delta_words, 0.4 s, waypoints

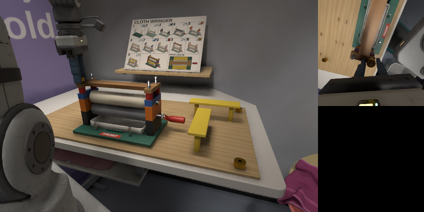R -247 117 554, 1 100 0, 5 0 -100, 31. Camera 299, -1 36 93, 100 2 0

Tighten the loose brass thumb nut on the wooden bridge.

R right 0 ccw 49 close 15
